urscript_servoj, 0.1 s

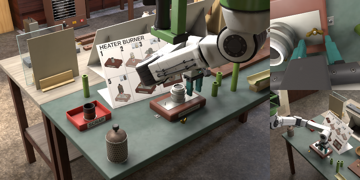R joints -22 57 90 89 -58 -89 -69, 728 -236 70, 0 0 -100, 2 -100 0, 46. Torso joints 497. Base. Camera -251 776 911, 70 -49 -51, -59 -81 -3
servoj([-0.3785, 1.0010, 1.5734, 1.5544, -1.0046, -1.5592, -1.1960])
rq_move(131)
set_torso([0.497])
set_base([0.000, 0.000, 0.0000])

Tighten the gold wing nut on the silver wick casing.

servoj([-0.3877, 0.9930, 1.5809, 1.5820, -0.9968, -1.5691, -1.2151])
set_base([0.000, 0.000, 0.0002])
